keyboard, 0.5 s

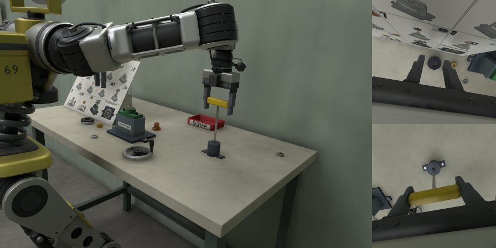R 119 221 908, 1 100 2, 75 1 -66, 83. L -361 230 1243, 0 100 0, 75 0 -66, 38. Base. Camera 388, 2 30 95, 100 -6 0

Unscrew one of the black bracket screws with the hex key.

R> r15 x10
